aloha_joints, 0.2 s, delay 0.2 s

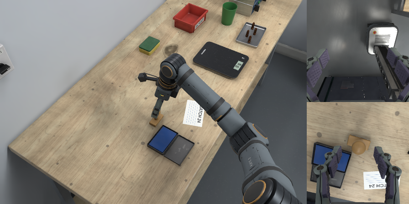R joints 28 52 81 55 -101 -21, 531 -499 994, 20 7 -98, 26 -96 -1, 64. L joints -2 134 119 129 -69 22, 402 337 1140, 0 0 -100, 0 -100 0, 106. Torso joints 741. Camera 145 118 1908, 35 -53 -77, -84 -54 -1
[-0.032, 2.337, 2.077, 2.257, -1.198, 0.385, 1.00, 0.481, 0.912, 1.417, 0.953, -1.755, -0.369, 0.60, 0.741]

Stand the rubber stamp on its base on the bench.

[-0.030, 2.335, 2.078, 2.255, -1.199, 0.387, 1.00, 0.455, 0.868, 1.376, 0.907, -1.697, -0.399, 0.60, 0.741]
